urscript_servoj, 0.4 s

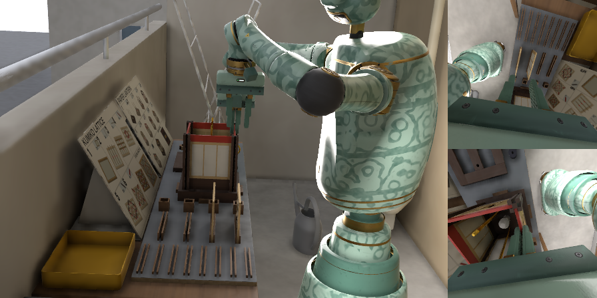R joints 101 23 -89 113 -124 110 142, 410 -49 972, 0 1 -100, -100 -4 0, 4. L joints 112 62 -80 122 153 -130 21, 400 271 1080, 1 -1 -100, 100 4 1, 30. Torso joints 287. Base. Camera 397 1537 1415, 3 -95 -31, -100 -4 4
servoj([1.7584, 0.4056, -1.5527, 1.9638, -2.1647, 1.9229, 2.4708]) # right
rq_move(246) # right
servoj([1.9570, 1.0864, -1.4049, 2.1279, 2.6779, -2.2757, 0.3750]) # left
rq_move(185) # left
set_torso([0.287])
set_base([0.000, 0.000, 0.0000])

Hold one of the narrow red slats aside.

servoj([1.7846, 0.4057, -1.5380, 1.9619, -2.1435, 1.9432, 2.4598]) # right
rq_move(255) # right
servoj([1.9569, 1.0861, -1.4051, 2.1293, 2.6779, -2.2748, 0.3762]) # left
rq_move(212) # left
